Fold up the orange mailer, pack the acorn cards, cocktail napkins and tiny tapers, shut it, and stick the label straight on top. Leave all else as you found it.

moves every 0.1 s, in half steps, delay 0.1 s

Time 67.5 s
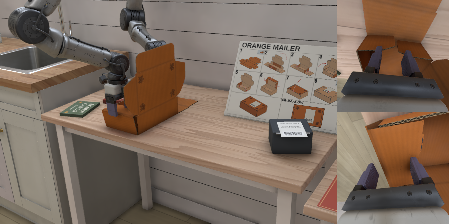C522 R448639600500600500559500580074e392549559 L481638646500600500579500438046e453573720

R497544495
R498534497500500500460
R498524497498500501460
R497518495498500501460
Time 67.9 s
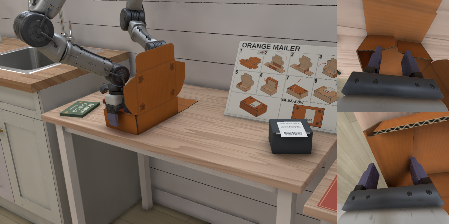C522 R447647599500600501559499580066e394551561 L481638646500600500579501438046e453573720

R500510496497500499465
hold
hold
R499498494500500500476
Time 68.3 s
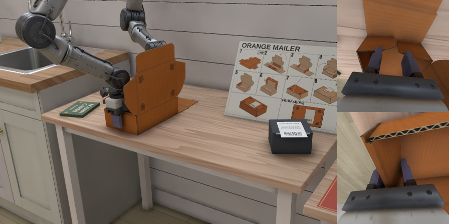C522 R447650599500600500559500580031e395552563 L481638647500600500579501438046e453573720

hold
hold
R502498499500500500497
hold
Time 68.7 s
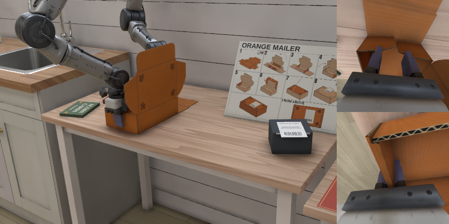C522 R447650599500600500559500580011e395552562 L482638647500600500579501438046e453573720

hold
R502500499
R502508499
R502514499
